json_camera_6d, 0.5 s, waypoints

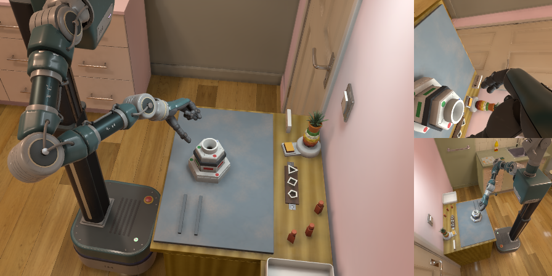R -47 -33 1313, 63 63 46, 25 -72 64, 85, tips 15 -3 124, 23 97 125, 7 96 126, -10 40 65, -21 39 58. Base. Camera 1178, 2 -66 -75
{"arm": {"position": [-0.047, -0.033, 1.313], "rotation": [-0.737, 0.290, 0.611, 0.248, -0.724, 0.643], "gripper": 0.085, "thumb": [0.015, -0.003, 0.124], "index": [0.023, 0.097, 0.125], "middle": [0.007, 0.096, 0.126], "ring": [-0.010, 0.040, 0.065], "little": [-0.021, 0.039, 0.058]}, "base": [0.000, 0.000, 0.000]}

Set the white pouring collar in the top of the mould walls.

{"arm": {"position": [-0.064, -0.044, 1.300], "rotation": [-0.736, 0.294, 0.610, 0.248, -0.721, 0.647], "gripper": 0.085, "thumb": [0.015, -0.003, 0.124], "index": [0.023, 0.096, 0.125], "middle": [0.007, 0.096, 0.126], "ring": [-0.010, 0.040, 0.066], "little": [-0.021, 0.039, 0.059]}, "base": [0.000, 0.001, 0.000]}
